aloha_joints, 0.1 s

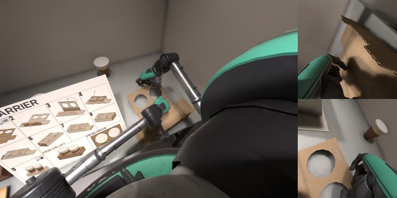R joints 0 19 11 106 39 -82 -39, 420 -304 57, -9 -8 -99, 82 57 -12, 29, tips 16 17 107, 16 79 107, 6 43 74, -10 40 66, -21 39 60. L joints 37 -8 -89 77 6 -47 -3, 305 -278 14, 50 -1 -87, 2 100 -1, 47, tips 13 -4 123, 15 -89 124, 6 -43 74, -10 -40 66, -21 -39 59. Torso joints 329. Base. Head -36 54. Camera 78 -41 593, 44 -35 -83, -59 -81 3
[0.643, -0.138, -1.547, 1.341, 0.108, -0.824, -0.058, 0.49, 0.013, -0.004, 0.123, 0.015, -0.089, 0.124, 0.006, -0.043, 0.074, -0.010, -0.040, 0.066, -0.021, -0.039, 0.059, 0.006, 0.334, 0.196, 1.850, 0.676, -1.439, -0.676, 0.31, 0.016, 0.017, 0.107, 0.016, 0.079, 0.107, 0.006, 0.043, 0.074, -0.010, 0.040, 0.066, -0.021, 0.039, 0.060, 0.329, 0.000, 0.000, 0.000, -0.628, 0.943]

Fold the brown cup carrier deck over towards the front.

[0.645, -0.155, -1.554, 1.300, 0.122, -0.828, -0.070, 0.52, 0.012, -0.004, 0.123, 0.020, -0.095, 0.124, 0.006, -0.044, 0.073, -0.010, -0.041, 0.066, -0.021, -0.039, 0.060, -0.030, 0.349, 0.227, 1.931, 0.701, -1.497, -0.653, 0.27, 0.016, 0.017, 0.107, 0.017, 0.070, 0.105, 0.006, 0.043, 0.074, -0.010, 0.041, 0.066, -0.021, 0.039, 0.060, 0.328, 0.000, 0.000, 0.000, -0.628, 0.943]
